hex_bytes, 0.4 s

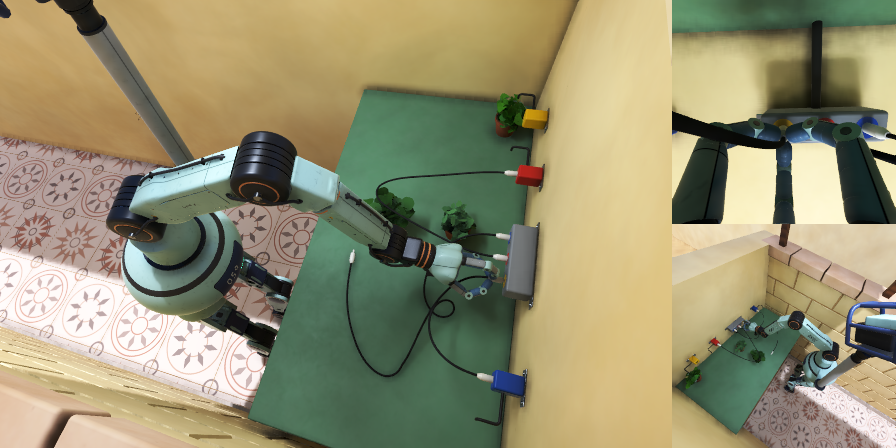R 227 895 322, 92 29 -28, 39 -50 77, 8, tips 0 -13 132, 10 5 133, -11 6 132. Base. Camera 1043, -13 87 48, 99 15 0

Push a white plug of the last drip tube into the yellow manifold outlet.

7E580B821800800800FFF80080080080280C80080180D808800800800
